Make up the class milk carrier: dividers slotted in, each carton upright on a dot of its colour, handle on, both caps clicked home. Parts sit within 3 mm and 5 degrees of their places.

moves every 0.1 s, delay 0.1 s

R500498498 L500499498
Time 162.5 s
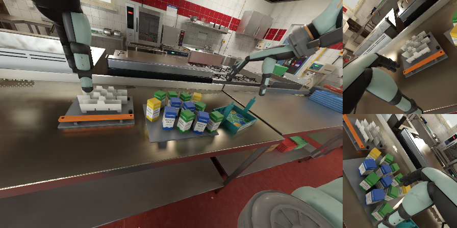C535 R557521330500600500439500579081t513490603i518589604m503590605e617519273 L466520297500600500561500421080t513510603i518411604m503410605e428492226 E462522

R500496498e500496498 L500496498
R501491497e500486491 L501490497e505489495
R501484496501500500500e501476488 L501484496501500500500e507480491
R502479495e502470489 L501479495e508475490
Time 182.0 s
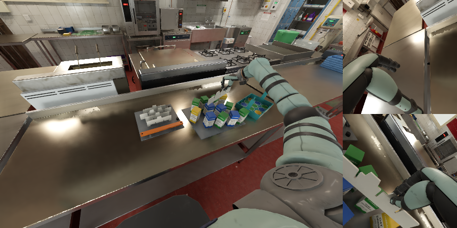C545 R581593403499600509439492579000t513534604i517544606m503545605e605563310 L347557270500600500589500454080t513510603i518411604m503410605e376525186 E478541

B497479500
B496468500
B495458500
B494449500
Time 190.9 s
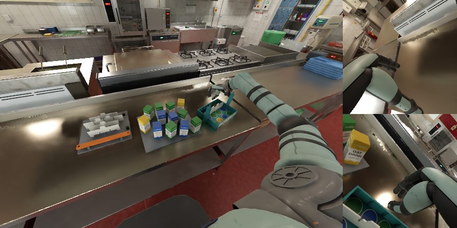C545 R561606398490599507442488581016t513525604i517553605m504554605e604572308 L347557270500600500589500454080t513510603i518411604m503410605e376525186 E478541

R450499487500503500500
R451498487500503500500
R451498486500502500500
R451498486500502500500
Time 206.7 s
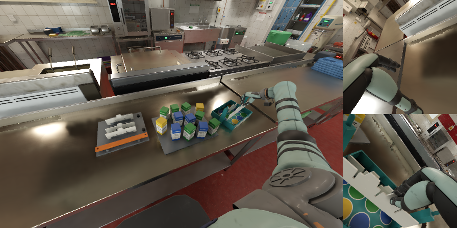C545 R614612390494599512441487580000t513533604i518544606m503545604e605581301 L347557270500600500589500454080t513510603i518411604m503410605e376525186 E478541

R500505498499500500500
R500505499
R500503499
R499502498
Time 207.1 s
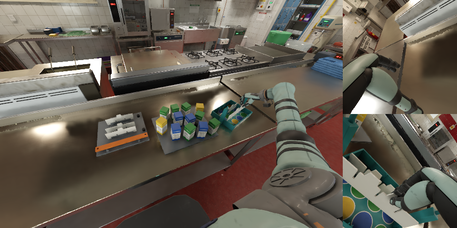C545 R614615390494599511441488580000t513533604i518544606m503545604e605582302 L347557270500600500589500454080t513510603i518411604m503410605e376525186 E478541

R498501497
R499501498
R500503499
R500506499500500501500
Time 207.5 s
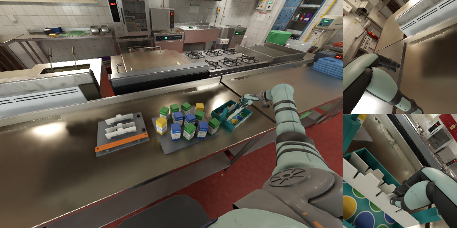C545 R614616389495599511441488580000t513533604i518544606m503545604e605583301 L347557270500600500589500454080t513510603i518411604m503410605e376525186 E478541

R500507499
R501508500499500502500
R501510500498500503500
R501510500498500502500
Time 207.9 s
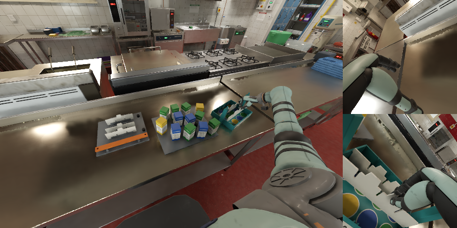C545 R614620390493599510441487580000t513533604i518544606m503545604e603583302 L346557270500600500589500454080t513510603i518411604m503410605e376525186 E478541

R501508500499500502500
R500504499
R500501499
hold
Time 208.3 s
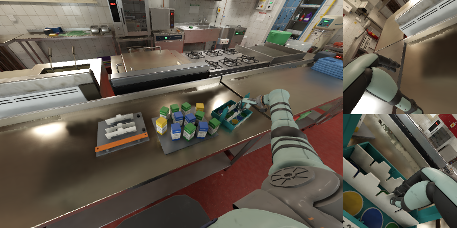C545 R615624390489599508442487580000t513533604i518544606m503545604e602581305 L347557270500600500589500454080t513510603i518411604m503410605e376525186 E478541

hold
R500499499
hold
Rt502510496i499495498m500498499
Rt501503499i500498500m500499500
Rt500499500i500501500m500501500
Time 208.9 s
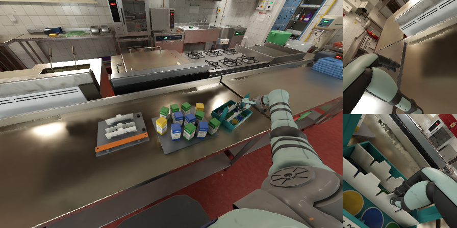C545 R615624390490599508442487580000t513533604i518544606m503545604e602581306 L347557270500600500589500454080t513510603i518411604m503410605e376525186 E478541

Rt500499500i500502501m500502500
Rt500499500i500503501m500503500
Rt500498500i500504501m500503500
Rt500495500i500507500m500506501
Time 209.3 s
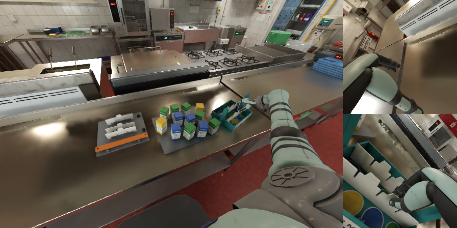C545 R615625390490599508442487580003t513531604i518545606m503546604e602581306 L347557270500600500589500454080t513510603i518411604m503410605e376525186 E478541

Rt500494500i500509499m500506501
Rt500496500
Ri500505498
Ri500502499
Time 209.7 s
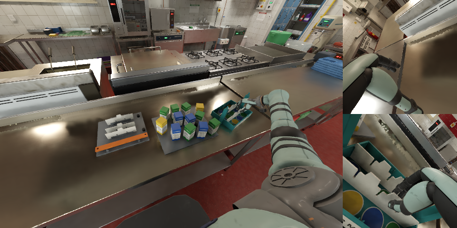C545 R615625390490599508442487580014t513525604i518552606m503553605e601581306 L347557270500600500589500454080t513510603i518411604m503410605e376525186 E478541

hold
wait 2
R500496499
R500489499
R500479499
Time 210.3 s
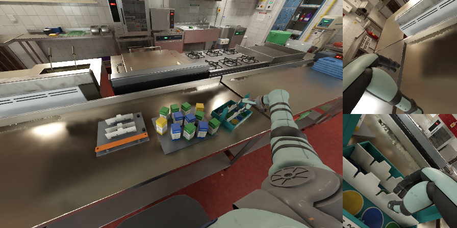C545 R615624390490599508442487580016t513525604i518554605m503553605e602581305 L347557270500600500589500454080t513510603i518411604m503410605e376525186 E478541

R500466498
R499455498
R490452496
R480455494500501500500
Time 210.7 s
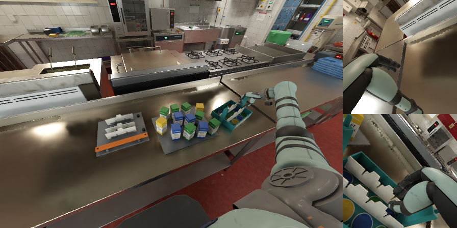C545 R615611390490599508442487580016t513525604i518554605m503553605e605578304 L347557270500600500589500454080t513510603i518411604m503410605e376525186 E478541

R467469491
R455484488500501500500
R450493487500502501500e501519486
R449498487500502501500e498518489
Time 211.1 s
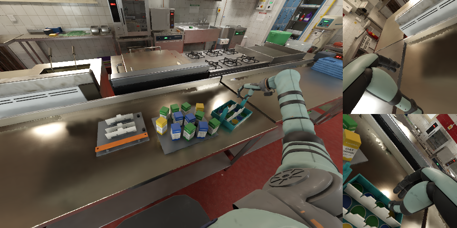C545 R601597387491599508443488581016t513525604i518554605m503553605e609581298 L347557270500600500589500454080t513510603i518411604m503410605e376525186 E478541

R449499487500502501500e497515492
R449499487
R449499487500501501500
R449500487501502501500
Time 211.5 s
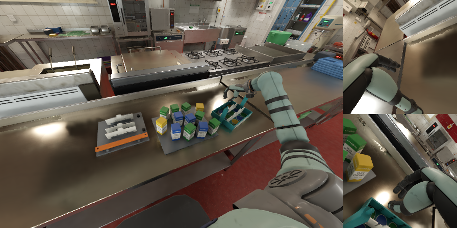C545 R578597381491599509446488583016t513525604i518554605m503553605e608587295 L347557270500600500589500454080t513510603i518411604m503410605e376525186 E478541

R449499487501502501500e491509504
R449499487e488508509
R449499487500501501500e486506511
R450498488500502500500e484504514
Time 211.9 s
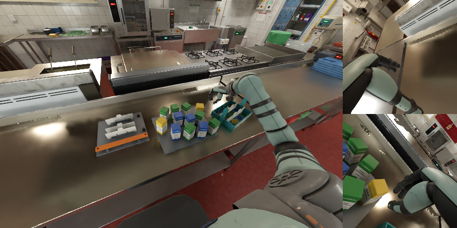C545 R556597375492599510448487585016t513525604i518554605m503553605e605590296 L347557270500600500589500454080t513510603i518411604m503410605e376525186 E478541

R450498488500502500500e482504516
R450499487e479504517
R450499487500501501500e475505518
R451498487500502501500e472505519
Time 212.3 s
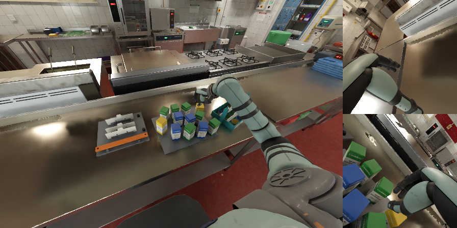C545 R533597370493599510451487586016t513525604i518554605m503553605e597592303 L347557270500600500589500454080t513510603i518411604m503410605e377525186 E478541

R450498487500502500500e468504519
R450498487501502500500e465504518
R451498487e462504516
R451499487500501501500
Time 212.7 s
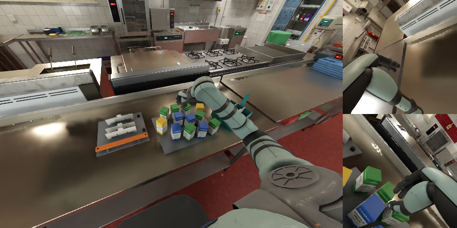C545 R510597364493599511454487588016t513525604i518554605m503553605e582593311 L347557270500600500589500454080t513510603i518411604m503410605e377525186 E478541

R451499487500502501500
R451499487500502500500
R451498488500502500500
R451498487
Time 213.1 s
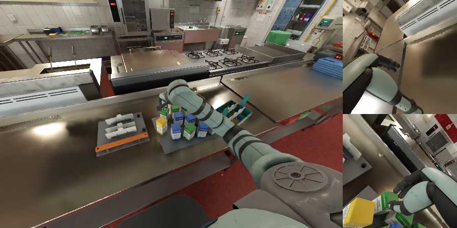C545 R488597358494599511456487589016t513525604i518554605m503553605e564594317 L347557270500600500589500454080t513510603i518411604m503410605e377525186 E478541

R451498487501501501500
R451498487501502500500
R452499487500502500500
R452499487500502501500
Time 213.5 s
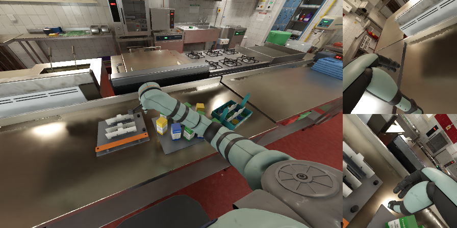C545 R465597353494599512458487590016t513525604i518554605m503553605e543592318 L347557270500600500589500454080t513510603i518411604m503410605e377525186 E478541

R451499487e458486496
R453501488501501501500e464477500
R459511490501502500500e470480498
R467523492
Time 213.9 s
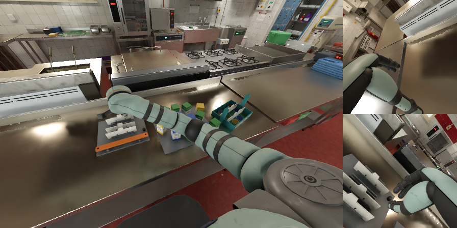C545 R443597347495599512461487591016t513525604i518554605m503553605e524585317 L347557270500600500589500454080t513510603i518411604m503410605e377525186 E478541

R480533495
R492537498
R499532499
R502523499500500501500
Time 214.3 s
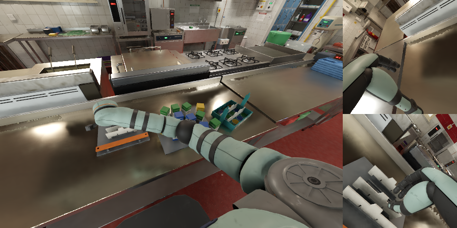C545 R433611344496599513462486591016t513525604i518554605m503553605e518585313 L347557270500600500589500454080t513510603i518411604m503410605e377525186 E478541

R502511499
R502502500
hold
hold
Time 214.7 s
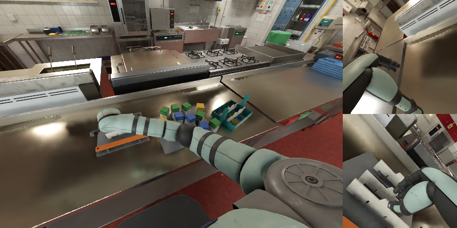C545 R432618344495599513462486591016t513525604i518554605m503553605e518588312 L347557270500600500589500454080t513510603i518411604m503410605e377525186 E478541

hold
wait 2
R503499499
hold
R502498500
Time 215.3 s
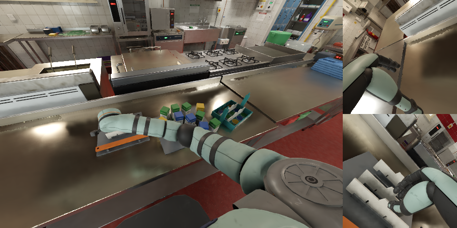C545 R433618344495599513462486591016t513525604i518554605m503553605e519588312 L347557270500600500589500454080t513510603i518411604m503410605e377525186 E478541

hold
hold
R502504498
R502510498500501500500
R501512499e500500499
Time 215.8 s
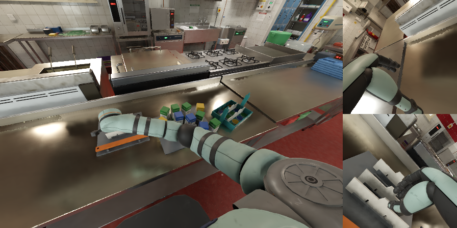C545 R433619344495599513462486591016t513525604i518554605m503553605e519588312 L347557270500600500589500454080t513510603i518411604m503410605e377525186 E478541

R501510499
R502505499
hold
hold
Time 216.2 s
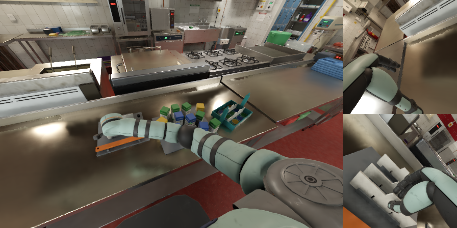C545 R433624344495599513463486592016t513525604i518554605m503553605e519589311 L347557270500600500589500454080t513510603i518411604m503410605e377525186 E478541

R501498500
hold
Rt500503500i500497500m500497500
Rt500505500i500495500m500495500
Rt500505500i500495500m500495500
Rt500505500i500495500m500494500
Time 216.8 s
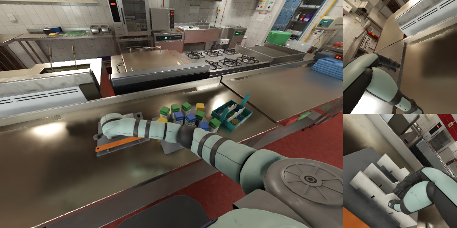C545 R433624344495599513463486592010t513528605i518551605m503550606e519589311 L347557270500600500589500454080t513510603i518411604m503410605e377525186 E478541

Rt500505500i500495500m500494500
Rt500505500i500495500m500494500
Ri500494500
Rt500505498i500497498m501498498
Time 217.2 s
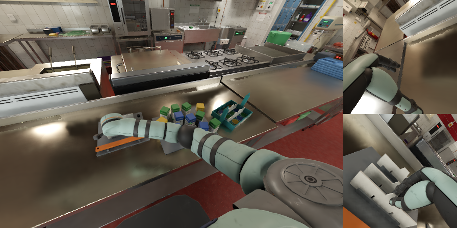C545 R433624344495599513463486592001t513532605i518545606m503545606e519589311 L347557270500600500589500454080t513510603i518411604m503410605e377525186 E478541

Rt501510496i499495497m501497497
Rt501514494i499494496m501496497
hold
Rt502512495i500492497m500494497
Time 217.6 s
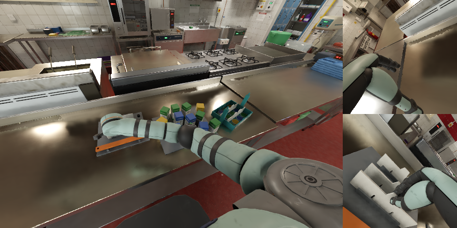C545 R433624344495599513463486592000t513534604i517545605m504545605e519589311 L347557270500600500589500454080t513510603i518411604m503410605e377525186 E478541

hold
Ri499492497
hold
Rm501495498
hold
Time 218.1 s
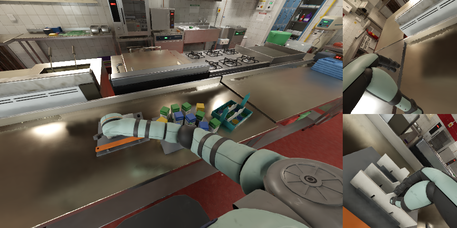C545 R433624344495599513463486592000t513533604i517544605m503545605e519589311 L347557270500600500589500454080t513510603i518411604m503410605e377525186 E478541

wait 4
R501489499
R501477499
R501463499
R502453499
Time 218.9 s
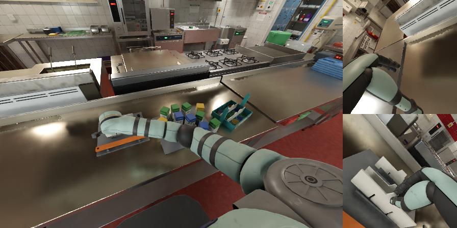C545 R433619344495599513463486592000t513533604i517544605m504544605e519588312 L347557270500600500589500454080t513510603i518411604m503410605e377525186 E478541

R502447499e492481507
R503446500e492477508
R511449503500502501500e500473514
R522454505500505501500e511470520
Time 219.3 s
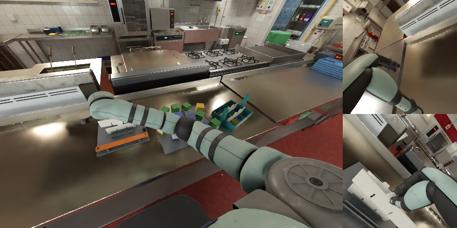C545 R433597344495599513463486592000t513533604i517544605m504544605e516581315 L347557270500600500589500454080t513510603i518411604m503410605e377525186 E478541

R536469509500507500500e520485517
R547484513500509500500e527503511
R552493514500511500500e531512508
R553498514500511500500e532514506
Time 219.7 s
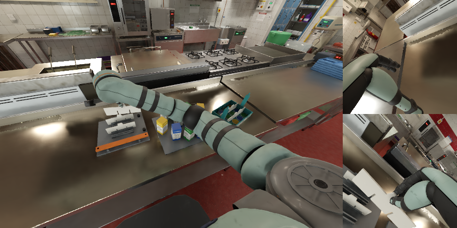C545 R448583349495599514472486595000t513533604i517544605m504544605e525575322 L347557270500600500589500454080t513510603i518411604m503410605e377525186 E478541

R553500514499511500500e533514504
R553500514499511500500
R553500514500511500500
R553500514500511500500e539502504
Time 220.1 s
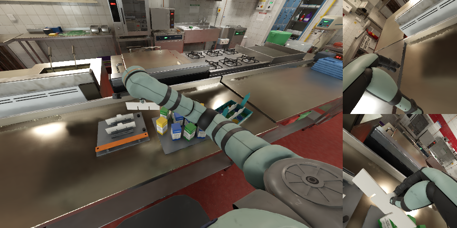C545 R470583355496599514488486598000t513533604i517544605m504544605e540581324 L347557270500600500589500454080t513510603i518411604m503410605e377525186 E478541

R554500514500511500500e549486508
R554500514500511500500e555474508
R553500514499511500500e551476503
R553499514499511500500
